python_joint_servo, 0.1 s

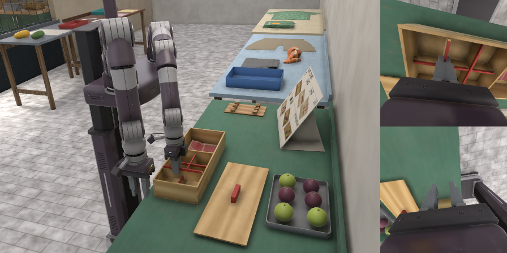R joints 56 43 24 100 1 13 -147, 268 -494 138, 1 -1 -100, -100 -1 -1, 30. L joints -62 72 20 47 0 42 63, 297 -266 78, -1 1 -100, -1 100 1, 4. Torso joints 848. Base. Camera 729 -1245 809, -31 83 -46, 94 33 -4
right.servo_j([0.973, 0.743, 0.427, 1.737, 0.012, 0.222, -2.568])
right.gripper.move(0.030)
left.servo_j([-1.090, 1.250, 0.353, 0.813, -0.001, 0.739, 1.101])
left.gripper.move(0.004)
torso.move(0.848)
base.move(0.000, 0.000, 0.000)

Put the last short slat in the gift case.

left.servo_j([-1.089, 1.306, 0.341, 0.776, -0.001, 0.728, 1.099])
left.gripper.move(0.000)
